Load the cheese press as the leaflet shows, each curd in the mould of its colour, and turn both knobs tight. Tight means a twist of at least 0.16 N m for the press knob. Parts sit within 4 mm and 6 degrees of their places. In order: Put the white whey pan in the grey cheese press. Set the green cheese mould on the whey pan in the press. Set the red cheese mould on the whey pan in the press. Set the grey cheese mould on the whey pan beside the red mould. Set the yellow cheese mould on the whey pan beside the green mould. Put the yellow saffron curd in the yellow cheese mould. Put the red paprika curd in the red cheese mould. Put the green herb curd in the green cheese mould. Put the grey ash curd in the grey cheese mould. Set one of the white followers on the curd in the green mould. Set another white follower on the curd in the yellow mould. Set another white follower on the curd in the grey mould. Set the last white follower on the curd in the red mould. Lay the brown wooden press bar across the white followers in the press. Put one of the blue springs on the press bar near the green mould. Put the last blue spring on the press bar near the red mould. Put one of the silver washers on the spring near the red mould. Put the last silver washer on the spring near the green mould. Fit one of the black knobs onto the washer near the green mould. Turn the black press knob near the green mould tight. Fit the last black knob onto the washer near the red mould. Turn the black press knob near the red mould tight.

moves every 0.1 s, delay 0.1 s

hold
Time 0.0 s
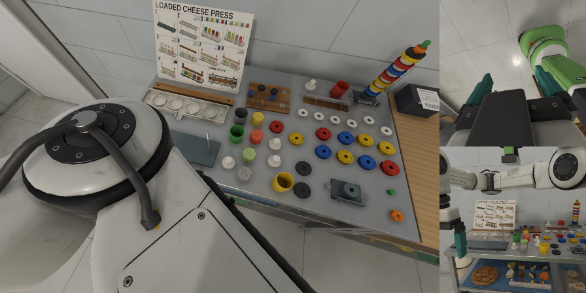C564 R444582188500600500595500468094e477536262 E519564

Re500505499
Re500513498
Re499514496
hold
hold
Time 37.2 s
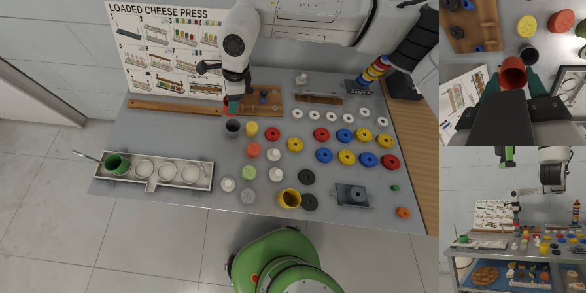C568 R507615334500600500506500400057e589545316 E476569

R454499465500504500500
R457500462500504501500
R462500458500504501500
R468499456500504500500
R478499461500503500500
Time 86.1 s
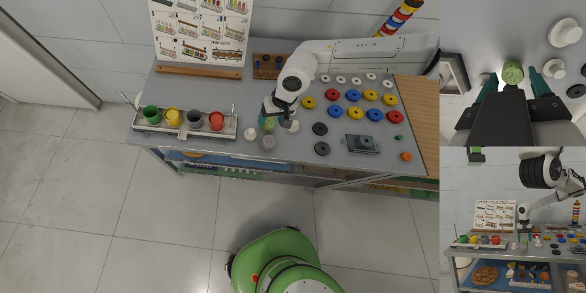C569 R548639329500600499599500514067e617545300 E476569

hold
hold
hold
hold
hold
R500491500
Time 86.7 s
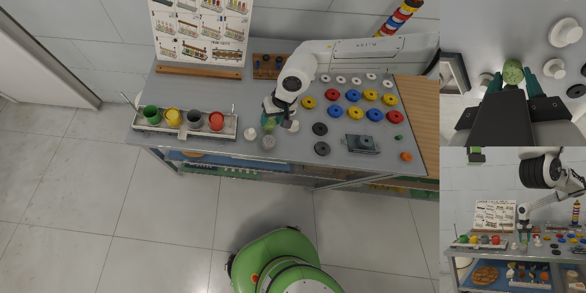C569 R548639329500600499599500514048e617545300 E476569

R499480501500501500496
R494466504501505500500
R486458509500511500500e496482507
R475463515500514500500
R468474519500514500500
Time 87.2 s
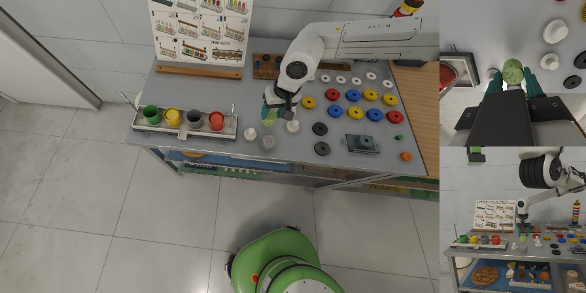C569 R545627331500600500600500506048e617538301 E476569

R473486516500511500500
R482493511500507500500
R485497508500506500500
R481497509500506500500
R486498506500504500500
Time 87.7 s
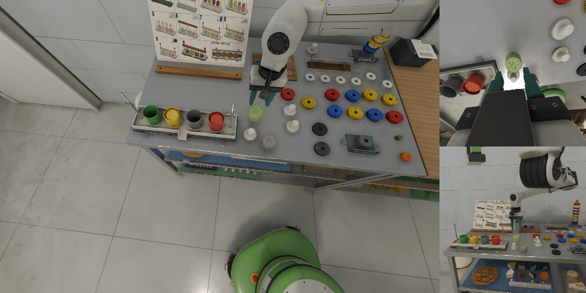C569 R533619338500600499599500488044e606537309 E476569

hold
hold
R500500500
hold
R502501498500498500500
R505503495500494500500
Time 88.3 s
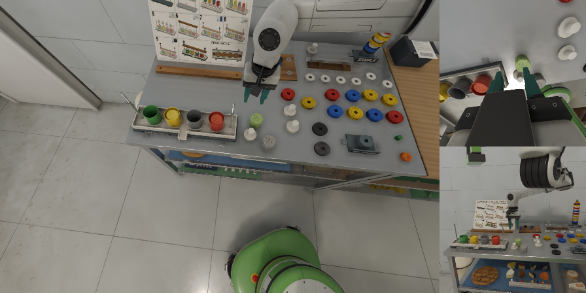C569 R530619340500600499599500485044e603537311 E476569

R509508491500490500500
R511512488500486500523
R511516488500484501500
R511519489500484501500
R507519493500489500500
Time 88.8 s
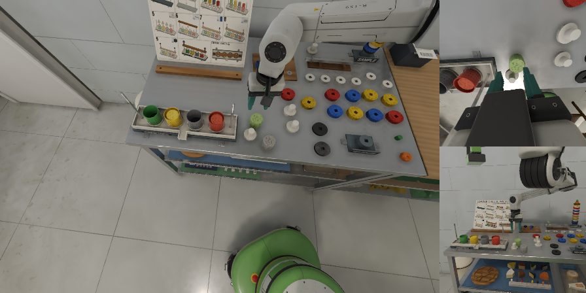C569 R534624335500600499600500504044e607539308 E476569

R504517496500495499500
R501511499
R501505499
hold
hold
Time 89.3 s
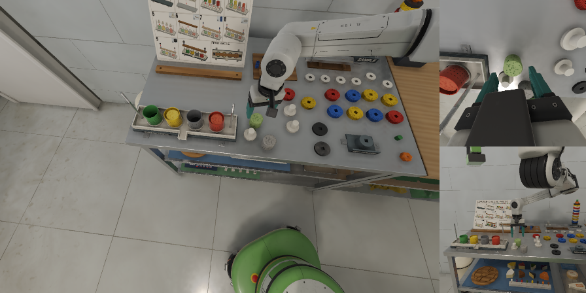C569 R536631333500600499599500514067e608542307 E476569

R500506500
R500513500
R500518500500499501500
R500517500501499501477
R500512500
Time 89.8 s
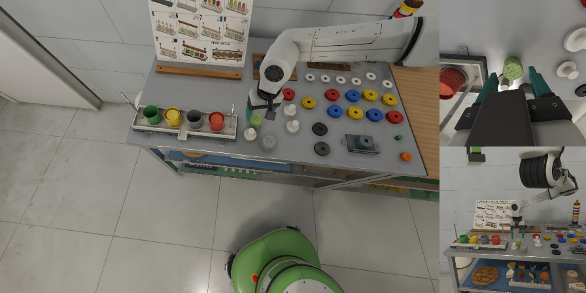C569 R536636333500600499599500514067e607545307 E476569

R500505500
R500501500
hold
hold
hold
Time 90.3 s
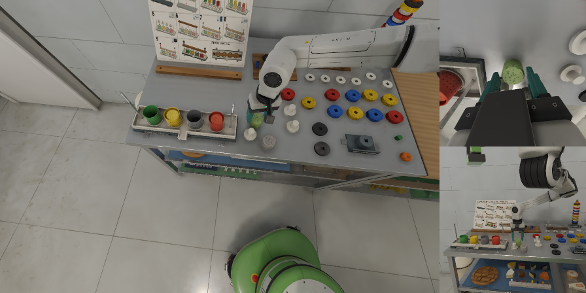C569 R536639333500600500599500515053e607547307 E476569

hold
hold
R500500500500500500496
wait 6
R500491500
R499480501500501500500e502490501
R493466504500507500500e501485503
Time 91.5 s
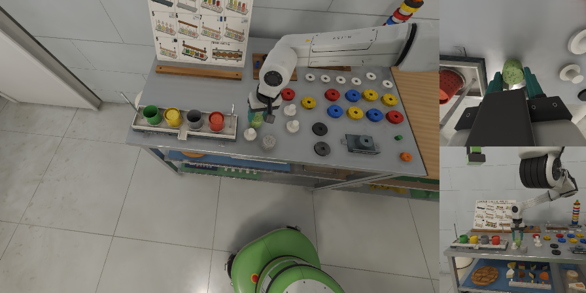C569 R536636334499600500599500514048e608544307 E476569

R486458508499512500500e493482508
R476462515500515500500e484485513
R471474518500515500500
R476487515500511500500
R484493510500507500500
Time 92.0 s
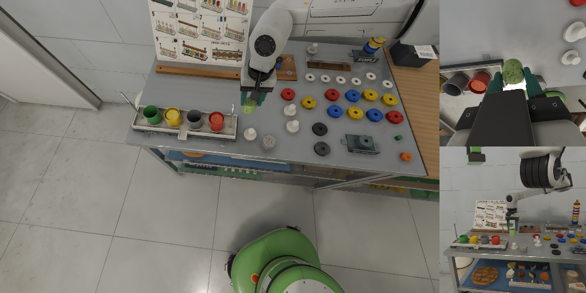C569 R525620340500600500600500491048e600539313 E476569

R483496508500507500500
R475496509500509500500
R462495509500513500500
R451494508501517500500
R445494504501519500500
